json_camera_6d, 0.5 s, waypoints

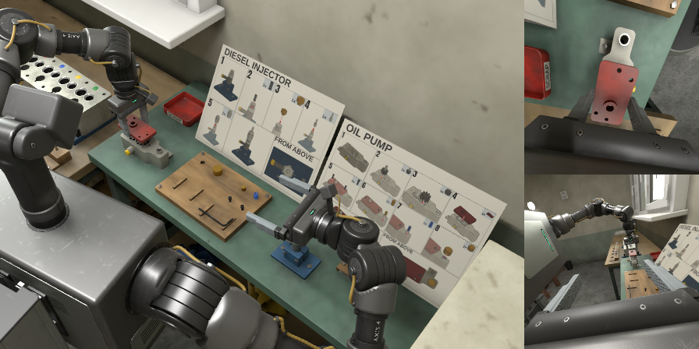R 14 51 1165, -81 -37 44, 57 -63 53, 110. L -364 -141 1612, 1 67 74, -67 56 -50, 58. Camera 1191, -1 -67 -74
{"right": {"position": [0.014, 0.051, 1.165], "rotation": [-0.081, -0.686, -0.723, 0.574, -0.625, 0.529], "gripper": 0.110}, "left": {"position": [-0.364, -0.141, 1.612], "rotation": [0.747, 0.487, -0.454, -0.665, 0.558, -0.496], "gripper": 0.058}}

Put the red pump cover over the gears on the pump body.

{"right": {"position": [0.015, 0.051, 1.165], "rotation": [-0.081, -0.686, -0.723, 0.575, -0.625, 0.528], "gripper": 0.110}, "left": {"position": [-0.364, -0.119, 1.635], "rotation": [0.747, 0.487, -0.453, -0.665, 0.558, -0.497], "gripper": 0.048}}
